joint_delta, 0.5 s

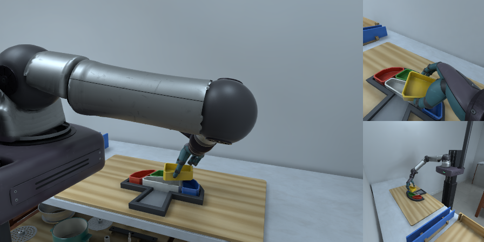R joints 78 95 66 98 -66 27 -8, 519 -88 102, -7 43 -90, 97 25 4, 67, tips 14 5 124, 24 86 125, 6 87 125, -10 43 56, -22 42 51. Torso joints 852. Base. Camera -260 -448 501, 88 40 -25, 42 -91 3

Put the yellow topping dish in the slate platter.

R493576580432578745220485t501513500i499493500m500494499r500500500l500500500 T502 B500500500
